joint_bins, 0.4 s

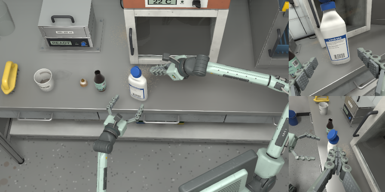R joints -14 139 35 100 -55 46 19, 628 -208 255, 70 24 -67, 32 -95 -1, 0. L joints 55 21 -40 94 -99 47 -22, 666 -95 86, 39 -90 -18, -92 -40 0, 104. Torso joints 255. Camera 27 339 1565, 37 -30 -88, -68 -73 -4

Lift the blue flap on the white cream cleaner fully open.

124 128 131 126 126 129 128 1 129 125 126 123 127 127 126 229 128
